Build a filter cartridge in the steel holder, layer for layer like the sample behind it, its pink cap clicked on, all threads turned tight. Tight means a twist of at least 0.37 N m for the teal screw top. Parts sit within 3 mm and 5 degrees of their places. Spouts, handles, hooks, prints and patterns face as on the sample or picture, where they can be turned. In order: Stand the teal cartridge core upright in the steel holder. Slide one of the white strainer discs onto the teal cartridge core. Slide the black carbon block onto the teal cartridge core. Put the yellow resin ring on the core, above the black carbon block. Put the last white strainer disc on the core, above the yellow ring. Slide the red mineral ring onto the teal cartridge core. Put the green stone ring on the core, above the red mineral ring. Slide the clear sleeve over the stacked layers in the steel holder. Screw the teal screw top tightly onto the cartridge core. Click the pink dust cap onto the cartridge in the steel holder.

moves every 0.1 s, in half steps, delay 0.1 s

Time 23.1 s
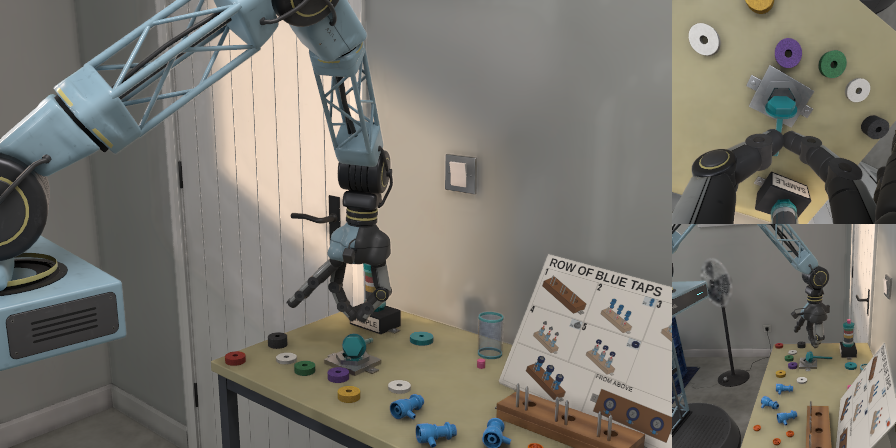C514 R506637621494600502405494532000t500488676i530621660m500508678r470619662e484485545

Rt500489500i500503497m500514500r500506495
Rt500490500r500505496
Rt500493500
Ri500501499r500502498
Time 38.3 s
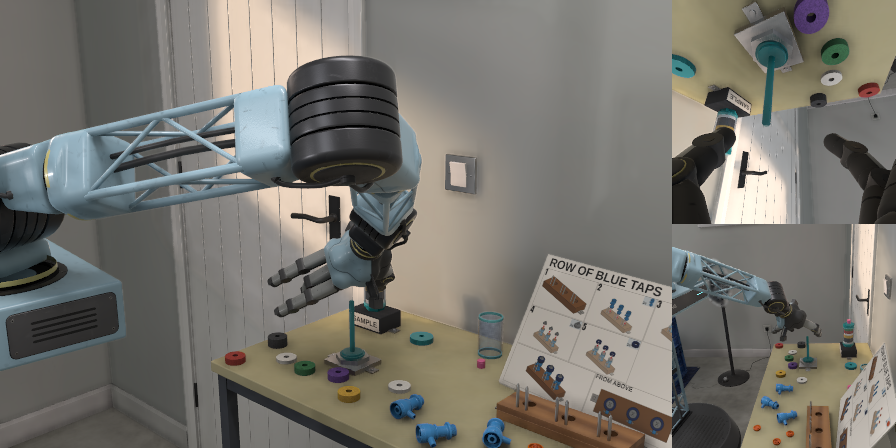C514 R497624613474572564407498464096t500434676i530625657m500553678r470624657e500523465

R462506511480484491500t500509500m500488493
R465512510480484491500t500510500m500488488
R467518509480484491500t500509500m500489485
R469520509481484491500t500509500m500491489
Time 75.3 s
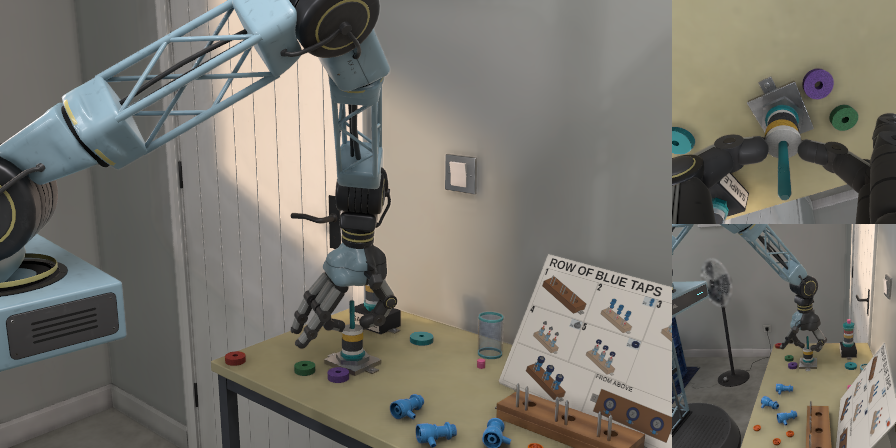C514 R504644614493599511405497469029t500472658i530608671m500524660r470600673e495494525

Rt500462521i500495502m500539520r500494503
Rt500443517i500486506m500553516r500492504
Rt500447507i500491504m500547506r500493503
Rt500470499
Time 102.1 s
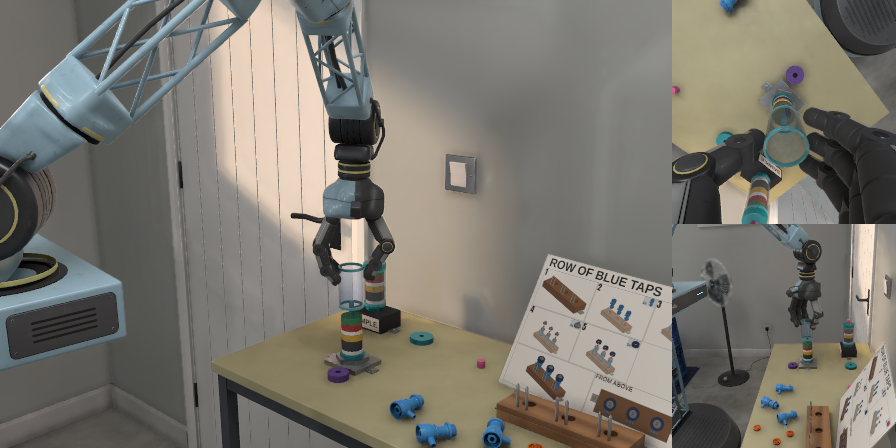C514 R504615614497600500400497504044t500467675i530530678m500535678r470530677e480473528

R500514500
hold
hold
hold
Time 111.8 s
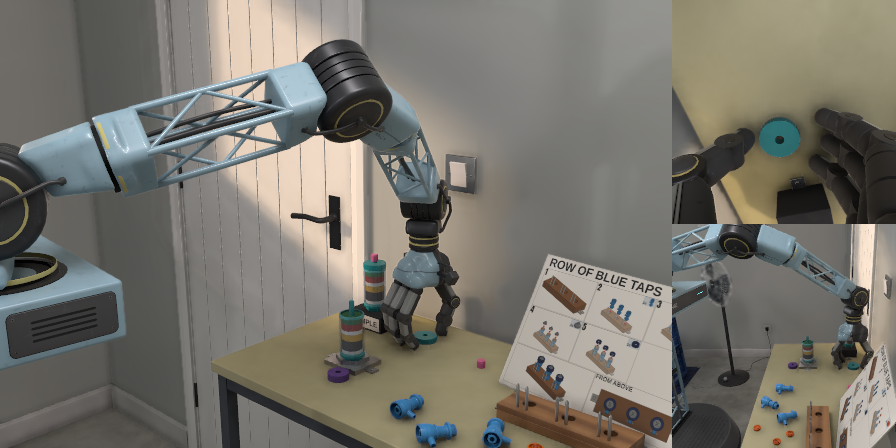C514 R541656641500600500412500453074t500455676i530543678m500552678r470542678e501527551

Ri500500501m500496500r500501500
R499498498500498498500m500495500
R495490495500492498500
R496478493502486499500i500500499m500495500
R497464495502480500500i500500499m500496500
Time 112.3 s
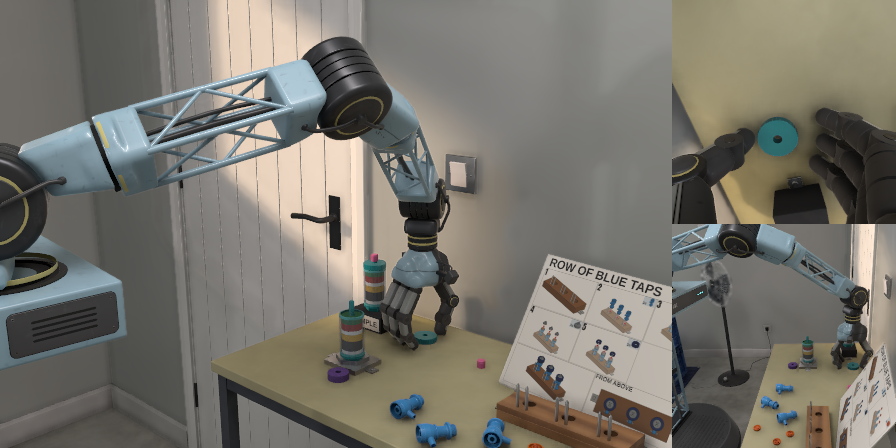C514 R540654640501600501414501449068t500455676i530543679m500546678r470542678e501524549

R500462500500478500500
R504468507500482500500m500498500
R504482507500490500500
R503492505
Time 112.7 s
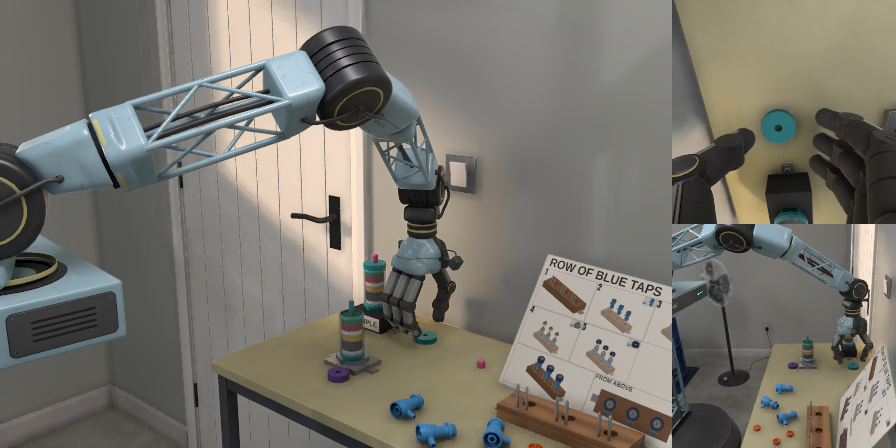C514 R540648641501600501421501439065t500455676i530543678m500543678r470542678e501522548

hold
hold
hold
R506508501
R510518502
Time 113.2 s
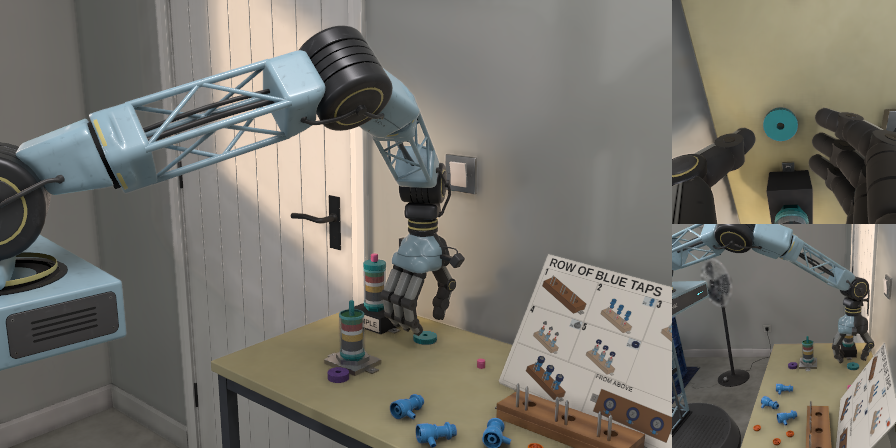C514 R540648641501600501421501439065t500455676i530543678m500543678r470542678e501522548

R511532505
R509536504t500502500i500499500m500498500r500499500
R505534503500498500500t500505500i500495500m500495500r500495500
R502526500
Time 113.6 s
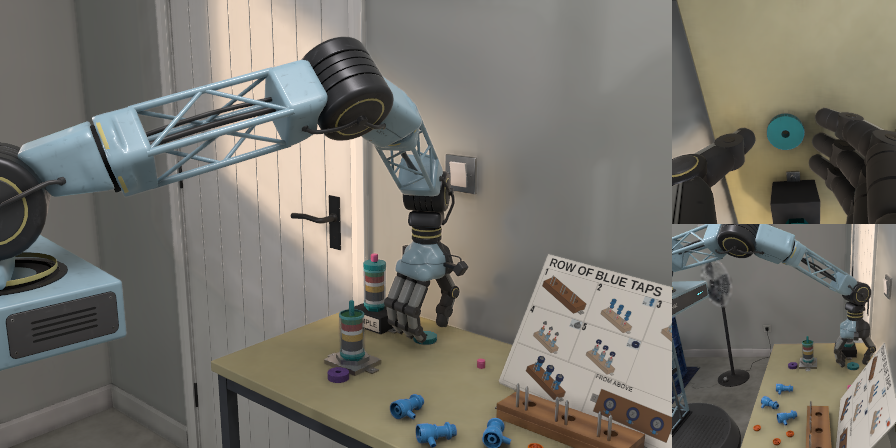C514 R542653642501600501421501439064t500455676i530543678m500543678r470542678e501526550

R502514500t500503500i500499500m500499500r500499500
R500504500t500510498i500495499m500495499r500496499
Rt500518496i500491499m500490499r500492499
Rt500527492i500485497m500484497r500486497
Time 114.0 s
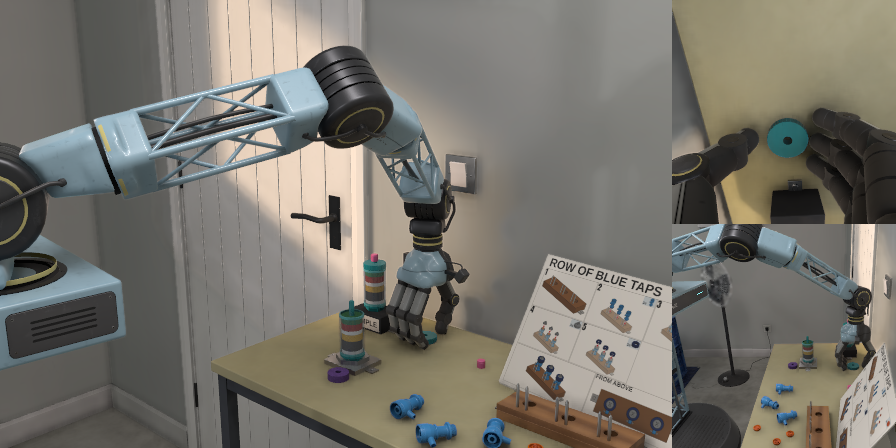C514 R543656642500600501422501438056t500460676i530539678m500540678r470539678e502529551

Rt500529490i500483497m500482497r500483497
Rt500524491i500485497m500479496r500485497
Ri500490498m500476495r500489498
Rt500516495i500493499r500492499
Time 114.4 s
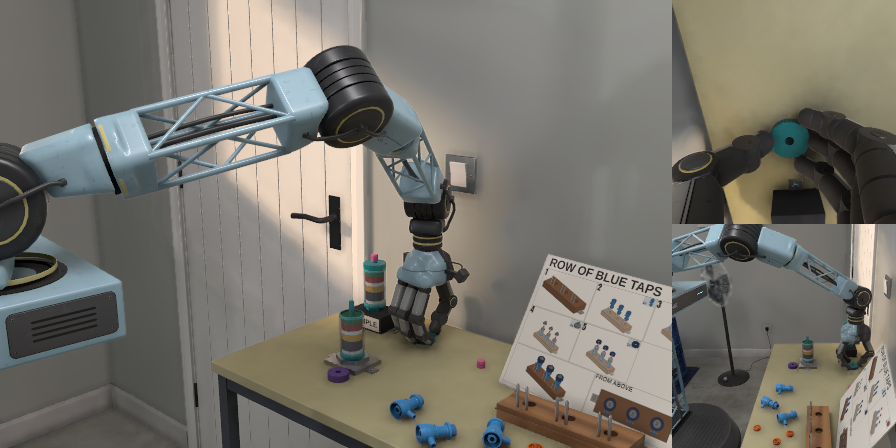C514 R543656642501600501422501438030t500482670i530519674m500535678r470520674e501528550

Rt500513496i500497500m500478495r500496500
Rt500510498i500500501m500480496r500500501
Rt500506499i500503502m500481497r500502502
Rt500503500m500487498
Rt500501500i500500499m500495499r500501500
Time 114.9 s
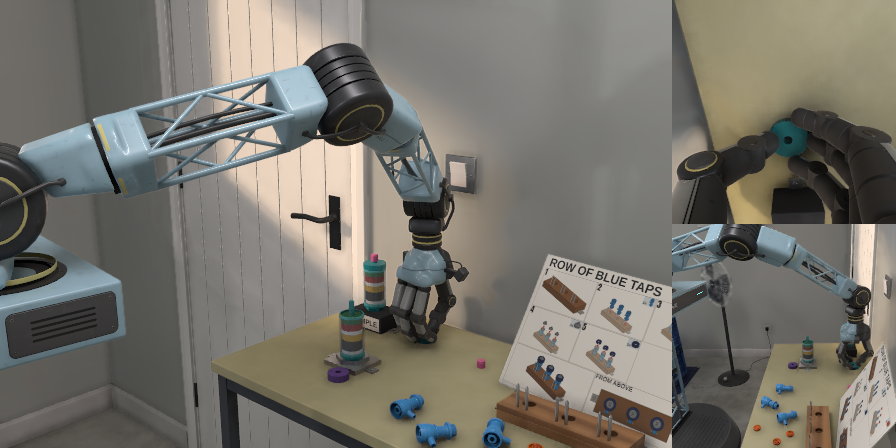C514 R543655642501600501422502438030t500482671i530517675m500536679r470517675e501528550

Rt500500499i500498499m500500499r500499499
Ri500499499m500501500r500500499
Rt500499500
Rt500498501i500502500m500500499r500501500
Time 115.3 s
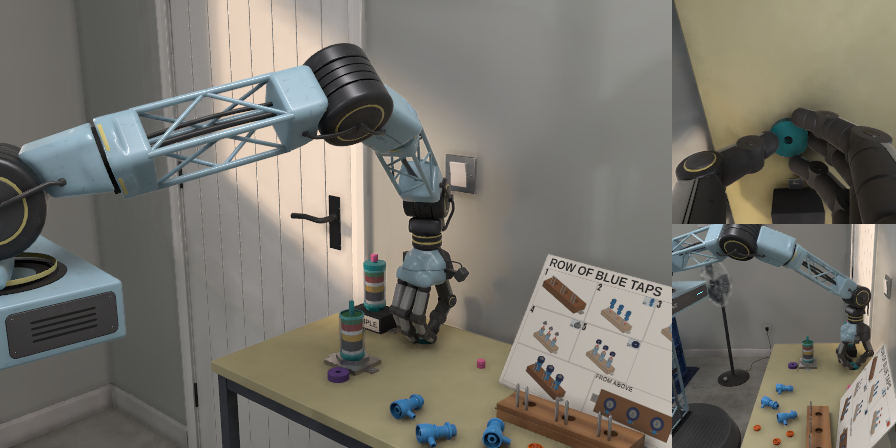C514 R543656642501600501422502438032t500482670i530516674m500538679r470517675e501528550

Rt500495501i500504500m500502499r500503500
Rt500486503i500511501m500506499r500512501
Rt500476505i500517503m500509500r500519502
Rt500468506i500519503m500510500r500519503
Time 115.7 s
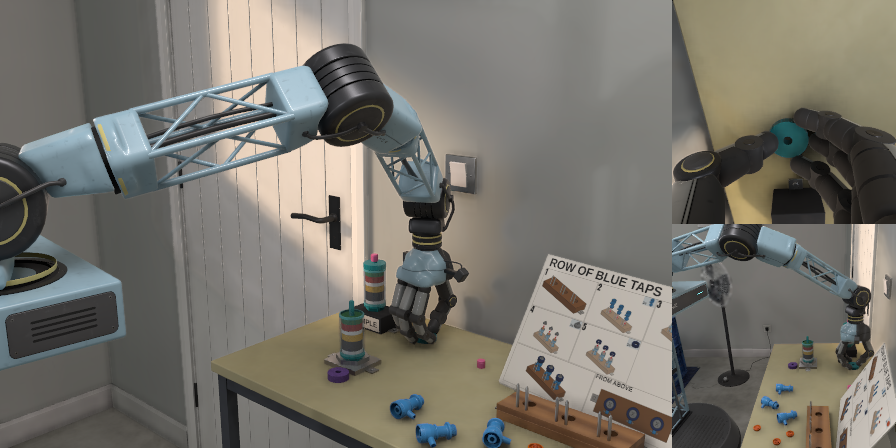C514 R543656642501600501422502438036t500480670i530521674m500540678r470521675e501528550

Rt500468504i500516502r500514502
Rt500479502i500510501r500508501
Rt500498501m500506501
Rt500507500r500503501
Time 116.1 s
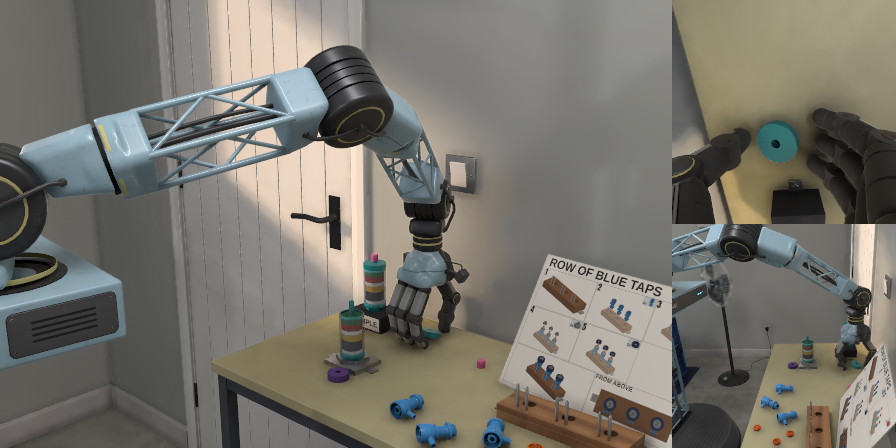C514 R543656642501600501422501438075t500447676i530540677m500546678r470540678e502529551

Rt500509500m500506501
Rm500506500
Rm500506500
Rr500502500
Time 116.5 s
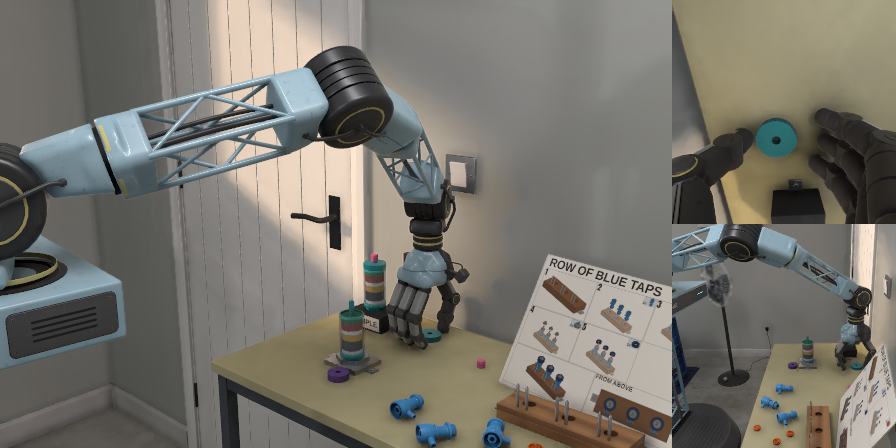C514 R543656642500600501422501438073t500454676i530542678m500550678r470542678e502529551

hold
Rm500501500
hold
Rm500500501r500502500
hold
Rm500499500r500503500
R499500498500504500500m500499500r500501500e501500496
R497496497500508500500r500499500e502498492
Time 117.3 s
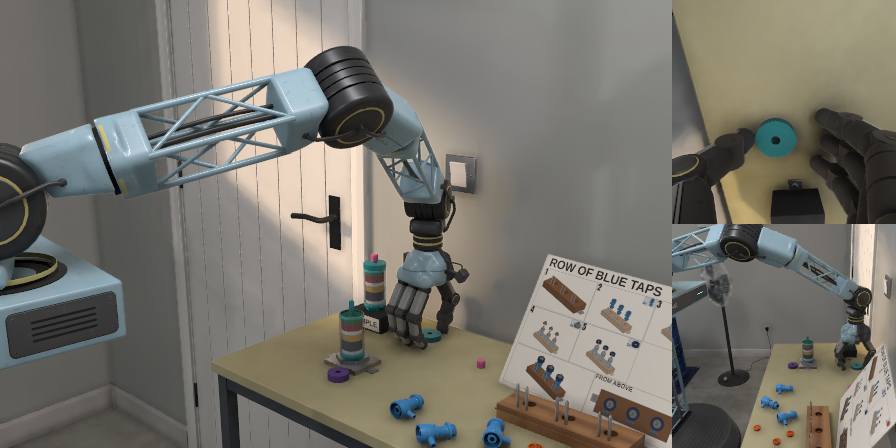C514 R543656642500600500422500438074t500455676i530542678m500552678r470544678e502529551

R494486499500516498500
R490474500500524498500m500496500
R493468502500530500500m500495500
R501470502500532500500m500495500
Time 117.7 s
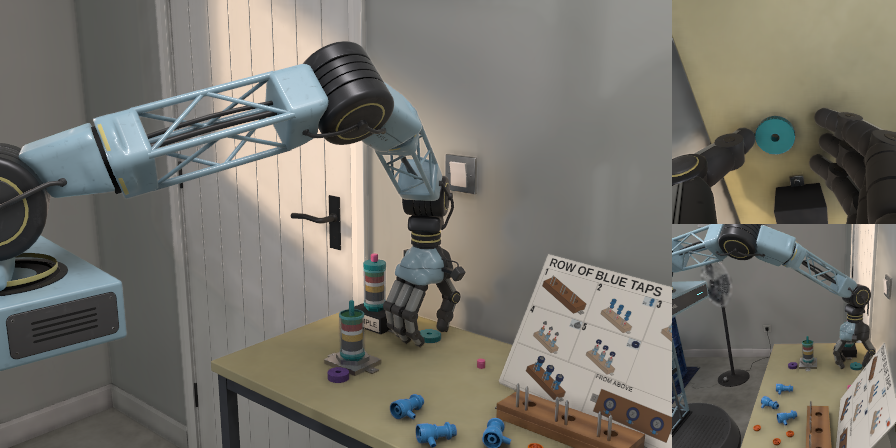C514 R542654642501600501416501446073t500455676i530542678m500551678r470543678e501526550

R510476502500528500500m500495500
R509480498500522500500m500496500
R507486496500512502500m500497500
hold
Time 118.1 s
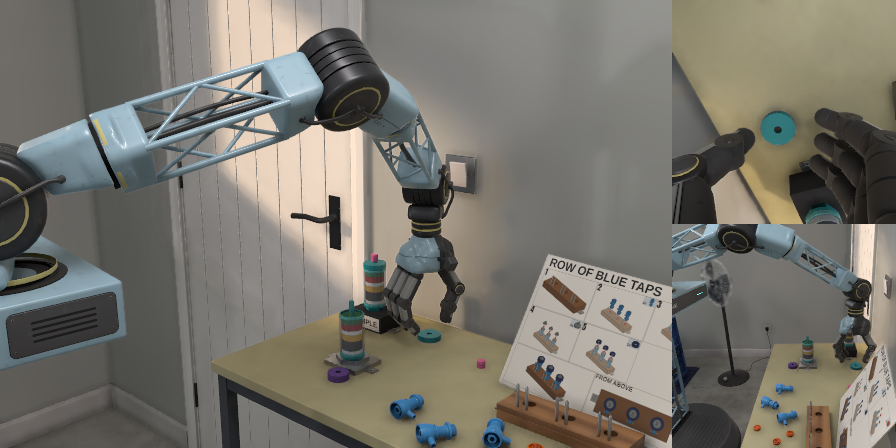C514 R542649642501600501407501463067t500455676i530542678m500545678r470543678e500522551

R500500500500500500500
hold
hold
R502500500500504500500
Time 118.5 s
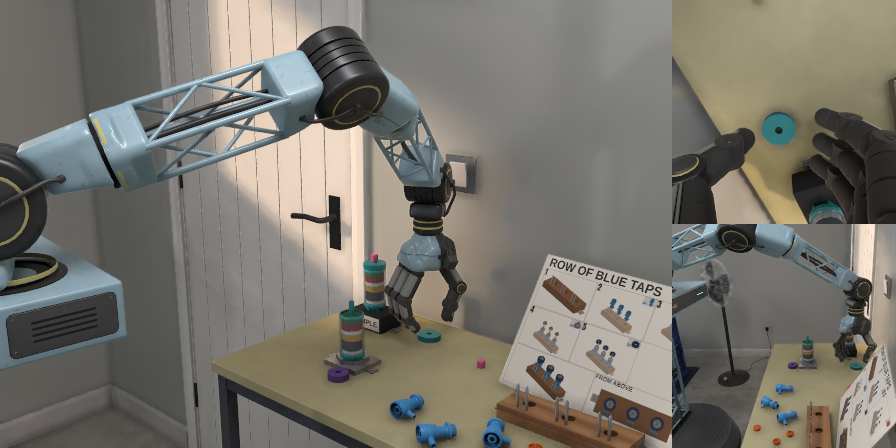C514 R543648642501600500406501465065t500455676i530542678m500543678r470543678e500522550

R503500503500508500500
R505500503500514500500
R507500504500518500500
R507500506500522500500
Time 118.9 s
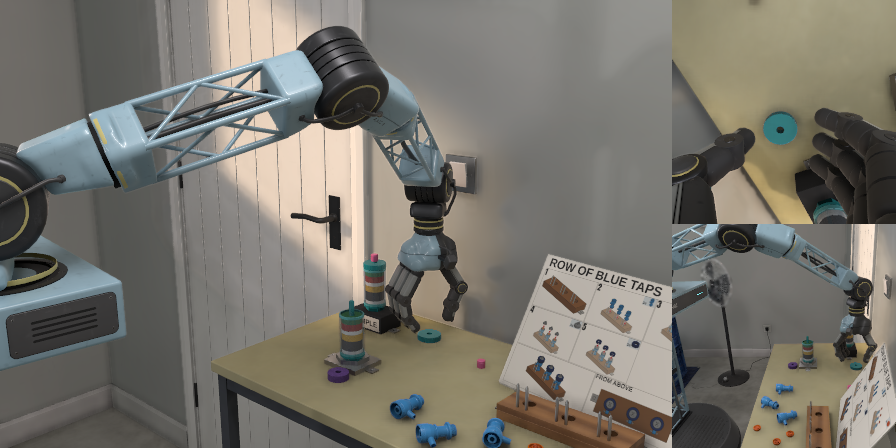C514 R543648642501600500405501470065t500455676i530542678m500543678r470543678e499522551

R507500506500522500500
R505500505500516500500
R505500503500510500500
R503500503500506500500
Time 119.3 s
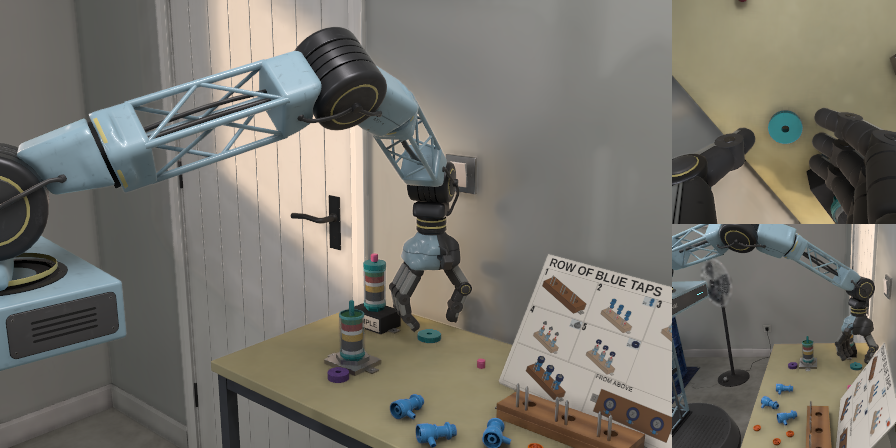C514 R545648643500600500401501484065t500455676i530542678m500543678r470543678e499522553

hold
hold
hold
R500508498
R500520498
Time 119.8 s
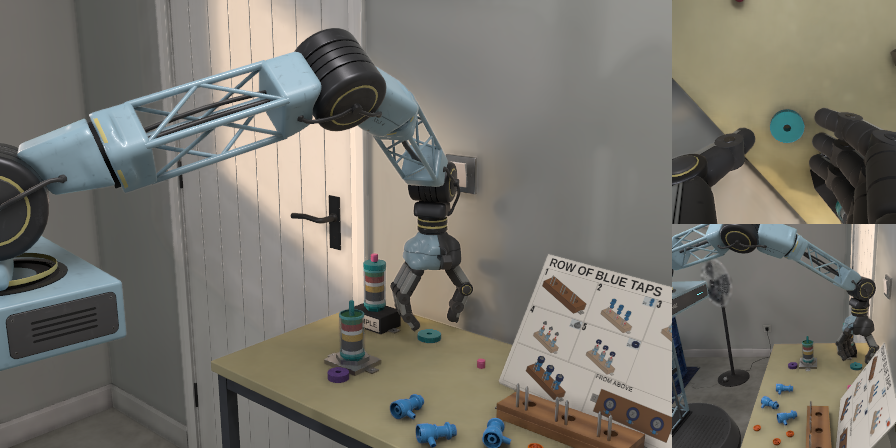C514 R545648644500600500401501487065t500455676i530542678m500543678r470543678e499522554

R500532500
R500536500t500502500i500499500m500498500r500498500
R498532500t500505500i500496500m500495500r500495500
R499524498m500495500
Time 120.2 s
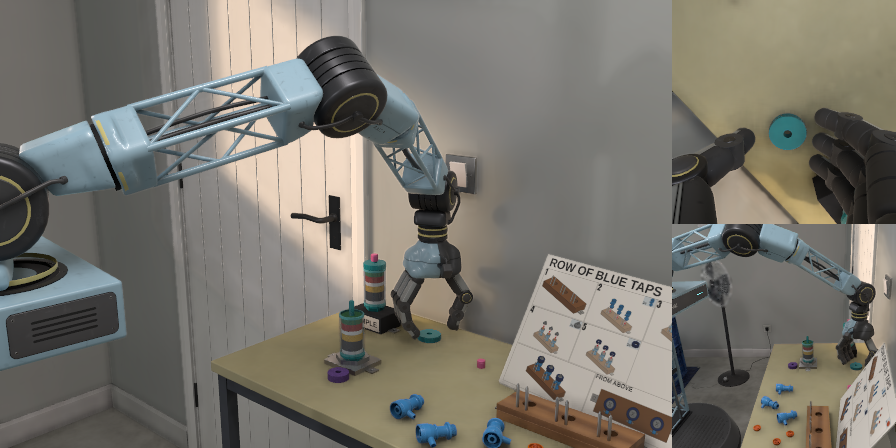C514 R545653644500600500401500486065t500455676i530542678m500543678r470543678e499526555

R500512500t500507499
R500504500t500502500i500499500m500499500r500499500
Rt500504500i500497500m500495500r500496500
Rt500506500i500493500m500492500r500493500
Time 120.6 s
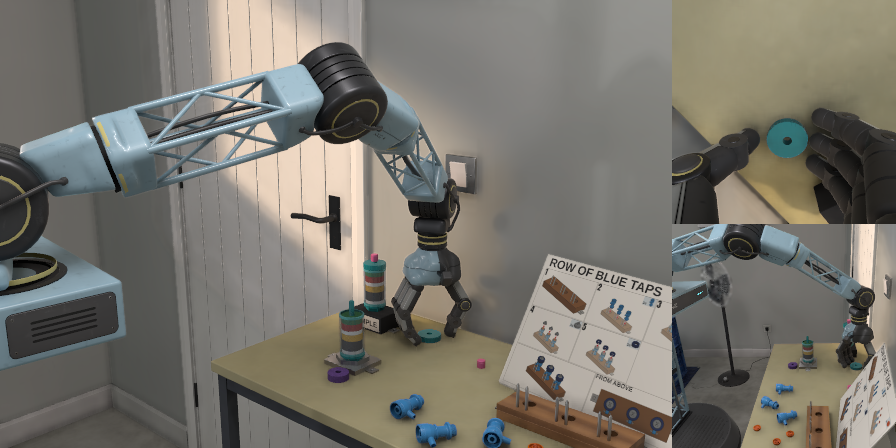C514 R545656643500600500401500486056t500460676i530539678m500540678r470539678e499528555

Rt500509500i500490500m500489500r500490500
Rt500502500i500498500m500497500r500499500
Rt500514497i500494499m500493499r500494499
Rt500525491i500489497m500488497r500488497
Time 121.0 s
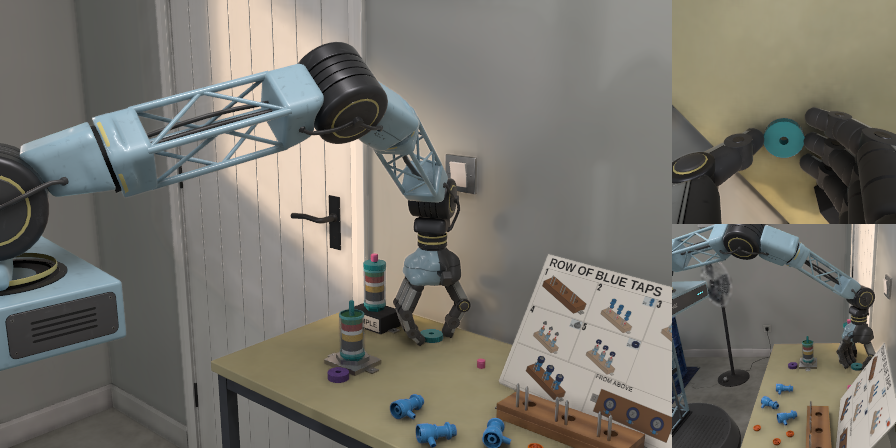C514 R545656643500600500401501487044t500465676i530531678m500533678r470531678e499527555

Rt500532488i500485496m500483496r500484496
Rt500527489m500481495
Rt500523492i500492499m500474494r500492498
Rt500519494i500497500m500475494r500495499
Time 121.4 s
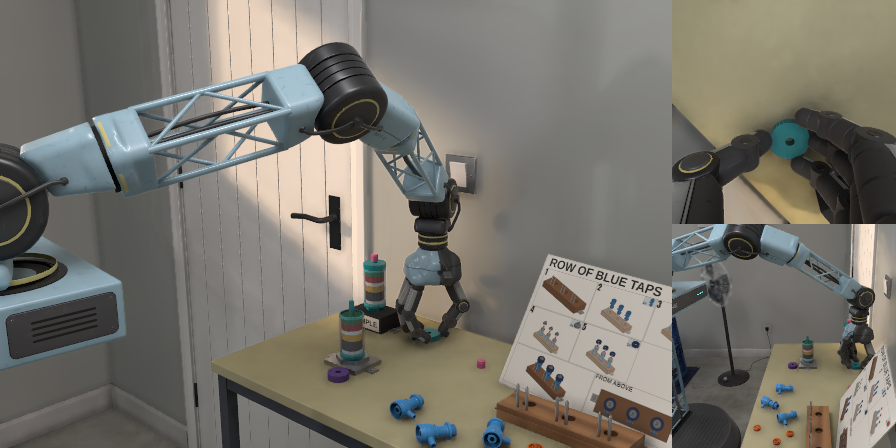C514 R545656643500600500401500487040t500475673i530519674m500538679r470519675e499528555

Rt500517495i500500501m500479496r500496500
Rt500514496i500502501m500480496r500498500
Rt500512496i500504501m500482496r500499500
R498502500500498500500t500508497i500505501m500484497r500502500
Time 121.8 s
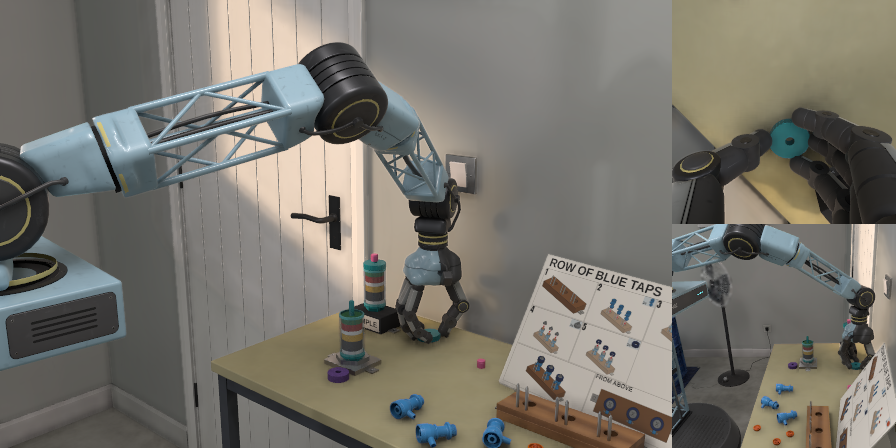C514 R545656643500600500401500487040t500474674i530517675m500538679r470519676e500528555

R496492499500494500500t500506498i500505501m500485497r500503500
R493478496500490498500t500505499i500504501m500486498r500504501
R486454490500484498500t500506499m500480496r500502501e499462477
R476436482500478500500t500508498i500500501m500481496e498446465
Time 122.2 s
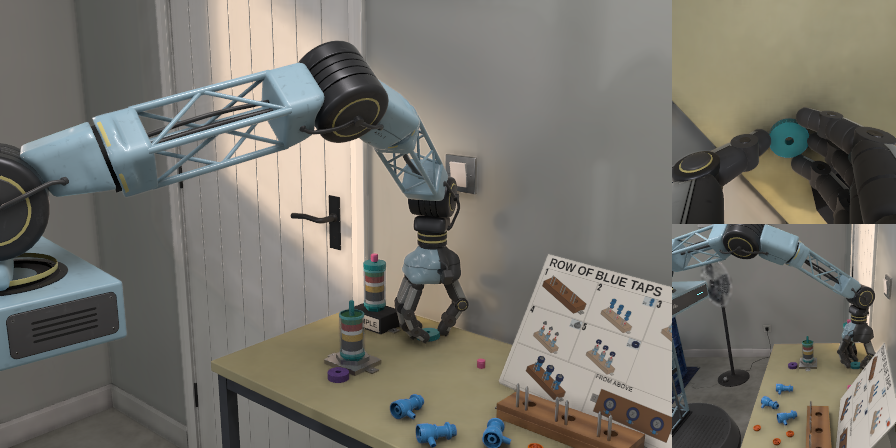C514 R544653643501600501402501482041t500472675i530522676m500537679r470522676e499524553

R463428473500470500500i500499500r500499500e496434456
R453428466500464500500t500511497e493428453
R447432463498462500500t500509497m500485497e491432451
R445438462498462501500t500508498m500487497e489436450
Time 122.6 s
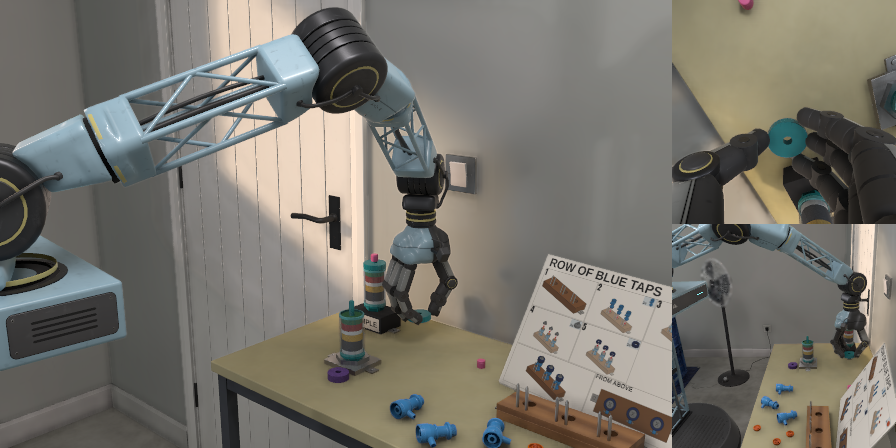C514 R538641638501600501407502464040t500472676i530522676m500535679r470521676e498513546

R441444461500462502500i500501500
R442448459500462502500t500507498m500485496r500501500
R440448459500464502500
R439452456500464502500
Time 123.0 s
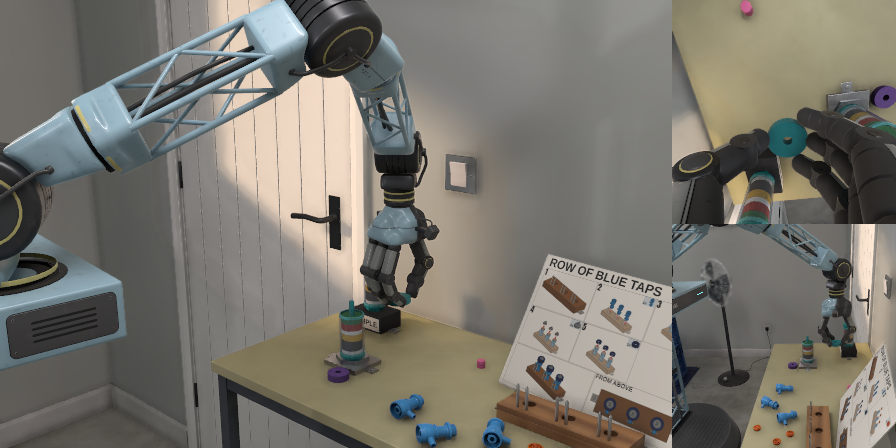C514 R527630630502600501419502441041t500471676i530523676m500536679r470521676e496500536

R433456453500462502500m500485497
R430462450498464501500
R431472454498468501500t500509498i500499500m500484497r500499500e484462455
R440486459500474502500
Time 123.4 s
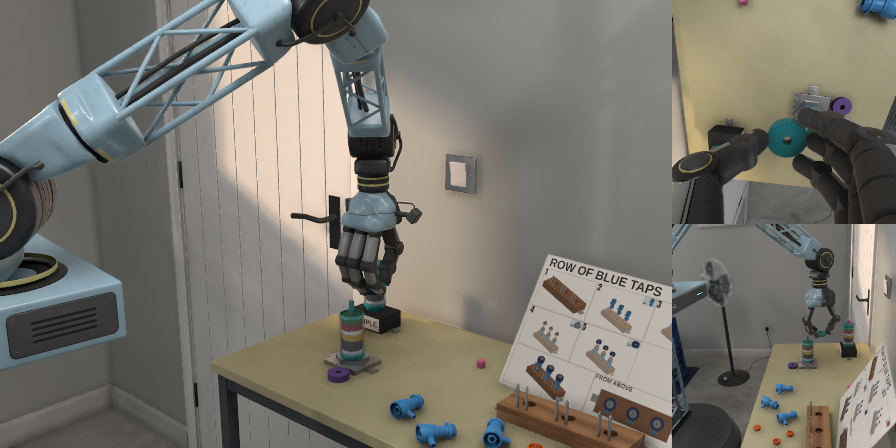C514 R514621621502600501437502423041t500471676i530523676m500535679r470522676e491488526

R460506470499484504500
R477518484m500485496
R491518496i500501500m500488497r500501500
Rt500508498
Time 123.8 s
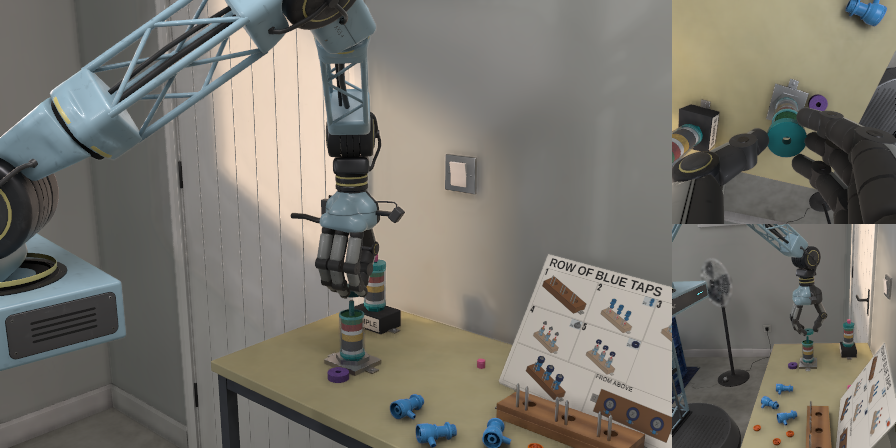C514 R504621615501600500447501415041t500471676i530522676m500535679r470521676e490485521

Rt500507498
Ri500501501m500486497
hold
R500502500500500502500
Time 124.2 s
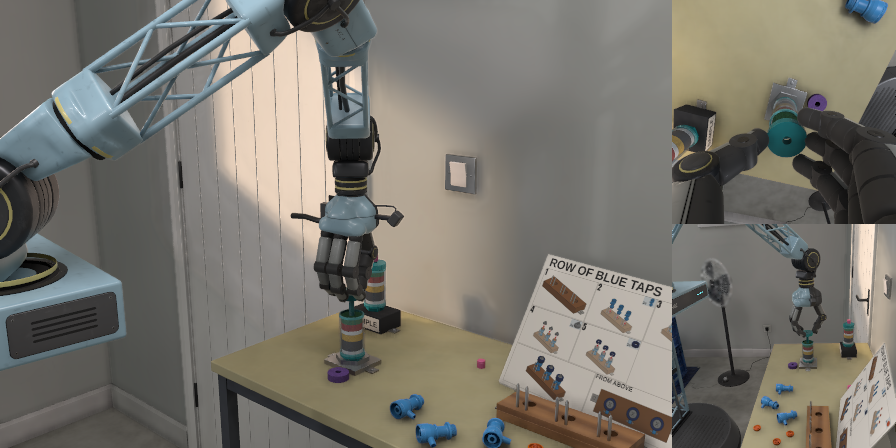C514 R504622614500600500447500415041t500471676i530523677m500535679r470522676e490486521

R500506500499500506500
R500514500499500506500
R502522500499500504500
R500528500
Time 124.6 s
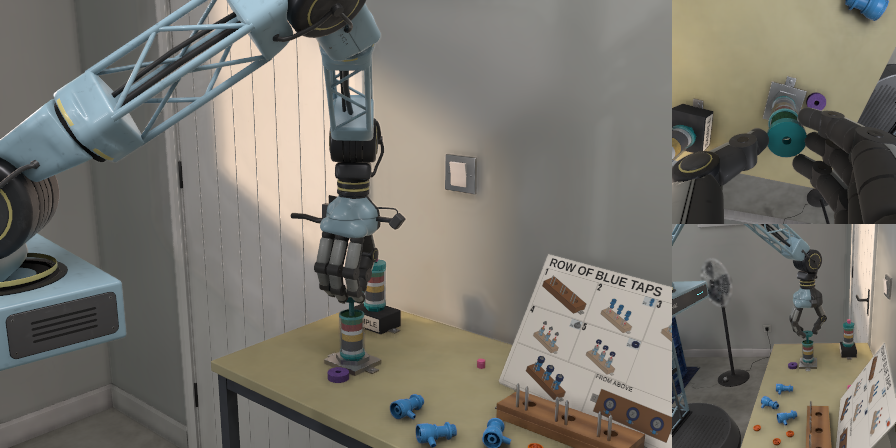C514 R504624614497600499447498415041t500470676i530524677m500535679r470522676e492489521

R500530500
R500526500
R500522500
R500516500
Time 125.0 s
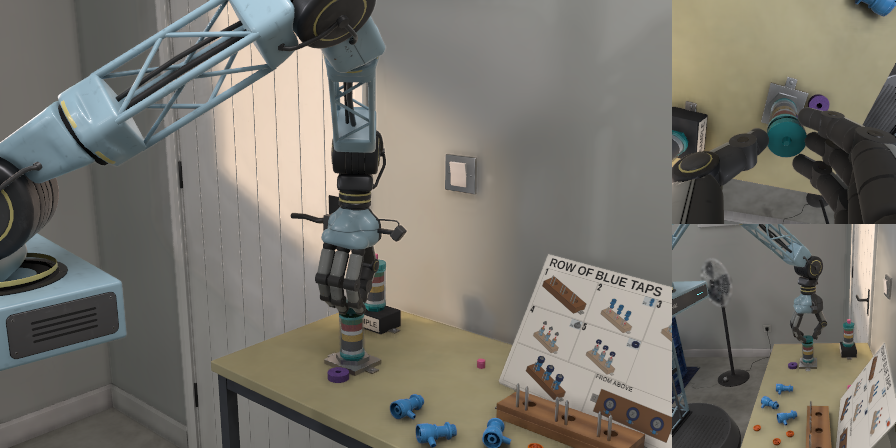C514 R504629614497600499447498415041t500470676i530524677m500535679r470522676e494491523

hold
hold
R498506500498516500500
R499506498498534500500t500509498i500499499m500486496
